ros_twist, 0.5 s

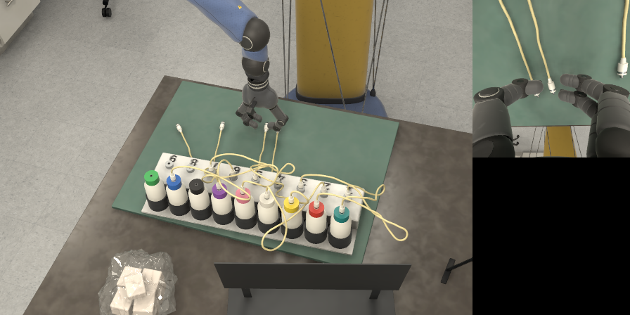R 753 -217 44, 0 4 -100, -37 -93 -4, 26, tips 0 -25 159, 15 24 161, -15 24 160. Base. Camera 2120 -38 1548, -63 -13 -77, -10 99 -8

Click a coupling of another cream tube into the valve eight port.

twist: {linear: {x: 0.001, y: 0.000, z: -0.053}, angular: {x: 0.00, y: -0.01, z: -0.02}}
gripper: {position: 0.017}
thumb: {thumb_x: 0.000, thumb_y: 0.011, thumb_z: 0.000}
index: {index_x: 0.000, index_y: -0.010, index_z: -0.002}
middle: {middle_x: 0.000, middle_y: -0.009, middle_z: 0.000}
cmd_vel: {linear: {x: 0.000, y: 0.000}, angular: {z: 0.000}}
